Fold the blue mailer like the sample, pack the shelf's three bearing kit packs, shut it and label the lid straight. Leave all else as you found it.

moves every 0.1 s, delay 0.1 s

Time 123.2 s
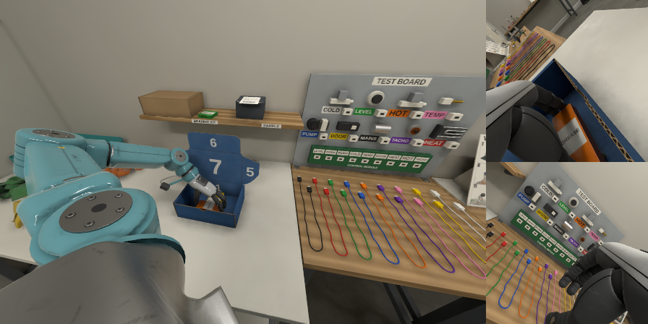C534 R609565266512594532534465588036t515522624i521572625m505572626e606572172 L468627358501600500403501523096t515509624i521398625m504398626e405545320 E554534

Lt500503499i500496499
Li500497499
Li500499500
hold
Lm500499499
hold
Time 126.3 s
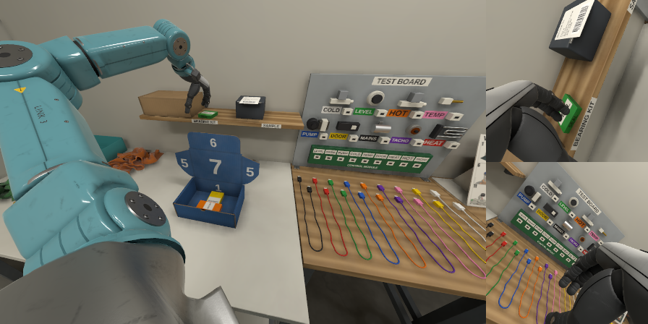C534 R609565266512594532534465588036t515522624i521572625m505572626e606572172 L459543406471595513456499410083t515503625i521405626m504404625e416512322 E554534

L504508549503491501500e535506530
L505509545e537503525
L505509543
L505506534
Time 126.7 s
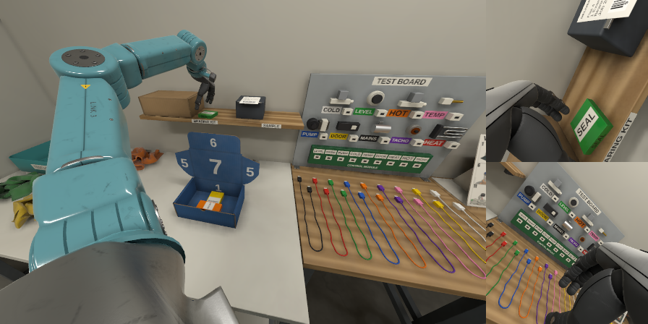C534 R609565266512594532534465588036t515522624i521572625m505572626e606572172 L461546426469594512466501406084t515503625i521404626m504404625e432513334 E554534

L503503518
hold
hold
hold
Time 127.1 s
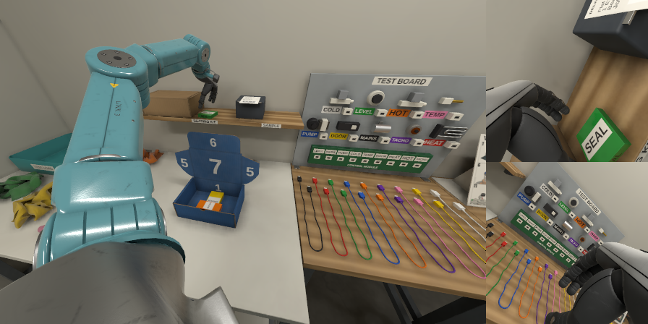C534 R609564266512594532534465588036t515522624i521572625m505572626e606572173 L462546433469594513466502406084t515503625i521404626m504404625e442513339 E554534

hold
hold
L499501500
hold
hold
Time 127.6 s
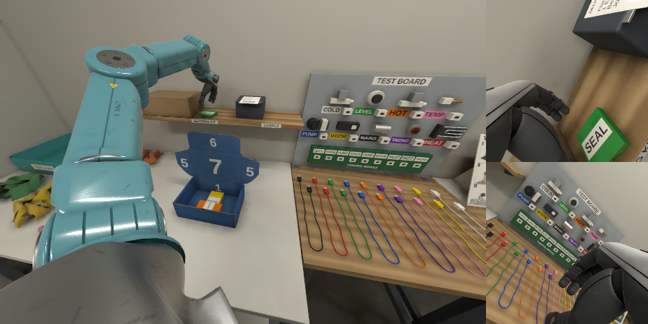C534 R609565266512594532534465588036t515522624i521572625m505572626e606572173 L462547433469594513466502406084t515503625i521404626m504404625e441513339 E554534

hold
L500507501
L500514502
L500518502
L500518501
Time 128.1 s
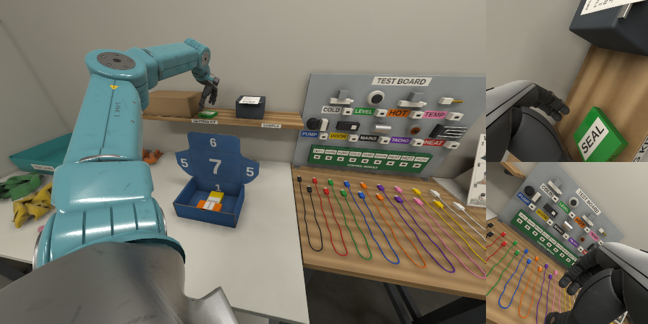C534 R609565266512594532534465588036t515522624i521572625m505572626e606572173 L462550433469594513466502406084t515503625i521404626m504404625e441514339 E554534

L500517500
L500516500t500498500i500501500m500503500
L500511500t500493500i500507500m500508500
Lt500489500i500511500m500512500
